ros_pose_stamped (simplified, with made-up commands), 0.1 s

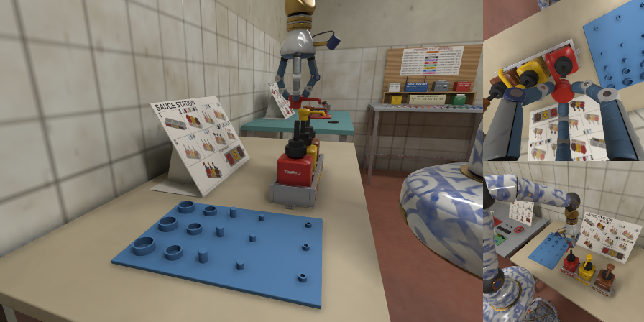R 455 -172 283, 0 0 -100, 78 62 0, 31, tips 0 -25 146, 20 11 146, -20 12 146. Base. Camera 346 524 314, 34 -90 -29, -94 -35 -2
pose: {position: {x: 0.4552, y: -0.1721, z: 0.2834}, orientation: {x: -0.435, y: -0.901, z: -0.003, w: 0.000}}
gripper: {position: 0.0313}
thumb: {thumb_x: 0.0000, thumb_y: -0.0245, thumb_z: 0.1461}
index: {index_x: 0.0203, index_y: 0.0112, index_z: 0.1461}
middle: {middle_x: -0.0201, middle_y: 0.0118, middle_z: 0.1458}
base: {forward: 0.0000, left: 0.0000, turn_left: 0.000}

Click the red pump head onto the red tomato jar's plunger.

pose: {position: {x: 0.4533, y: -0.1709, z: 0.2762}, orientation: {x: -0.435, y: -0.901, z: -0.002, w: 0.000}}
gripper: {position: 0.0160}
thumb: {thumb_x: 0.0000, thumb_y: -0.0052, thumb_z: 0.1377}
index: {index_x: -0.0020, index_y: -0.0036, index_z: 0.1338}
middle: {middle_x: 0.0018, middle_y: -0.0021, middle_z: 0.1328}
base: {forward: -0.0001, left: 0.0000, turn_left: 0.000}
